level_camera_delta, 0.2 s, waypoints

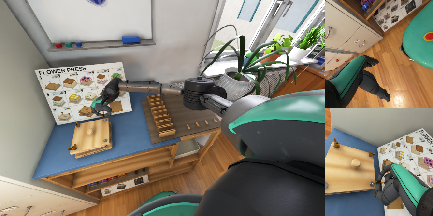R -292 481 401, 0 100 0, -98 0 19, 2, tips 18 34 106, 21 57 108, 6 45 62, -10 42 56, -22 42 51. L -328 911 -266, 2 92 -39, 52 -34 -78, 96, tips 15 12 123, 21 -106 124, 4 -106 125, -13 -107 122, -28 -104 102. Base. Head -33 43. Camera 1367, 2 72 70, 100 -3 0

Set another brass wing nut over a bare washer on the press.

R500501500501501501498t501508496i500491495m500500500r500501500l501500500 L500500500t500500500 B500500500
